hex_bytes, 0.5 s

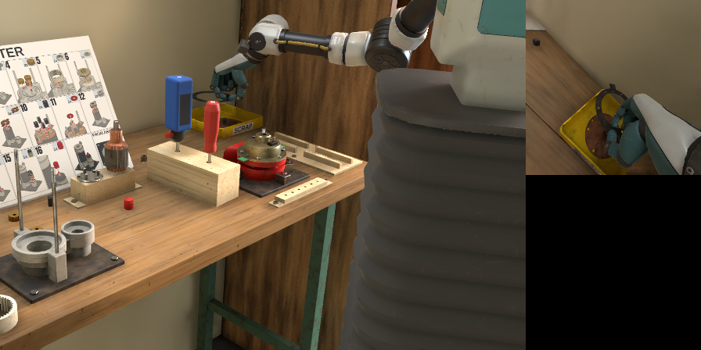R -56 487 1651, 0 100 0, -88 0 47, 1, tips 18 33 106, 19 54 108, 6 43 69, -10 41 62, -22 40 56. Base. Camera 557, 3 38 92, 100 -7 0

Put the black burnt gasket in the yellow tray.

7B97FFA47800800800FE8800800800800800800800800800800800800800800800800800800
